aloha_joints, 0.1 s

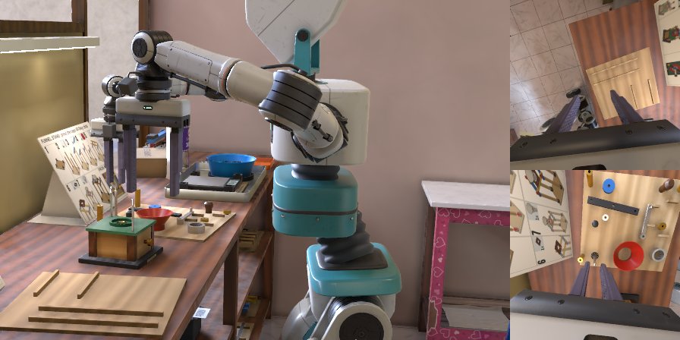R joints 101 39 -102 67 -80 88 -46, 574 -301 144, 0 0 -100, -96 30 0, 25. L joints 147 70 -125 110 -67 103 113, 370 370 273, 0 0 -100, 97 -24 0, 75. Torso joints 321. Base. Camera 170 1712 573, 1 -98 -19, -100 -1 3
[2.562, 1.227, -2.180, 1.916, -1.173, 1.794, 1.966, 0.58, 1.761, 0.681, -1.785, 1.176, -1.395, 1.543, -0.794, 0.20, 0.321, 0.000, 0.000, 0.000]

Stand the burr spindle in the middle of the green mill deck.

[2.562, 1.226, -2.180, 1.915, -1.173, 1.794, 1.966, 0.58, 1.740, 0.683, -1.788, 1.180, -1.403, 1.522, -0.792, 0.20, 0.321, 0.000, 0.000, 0.000]
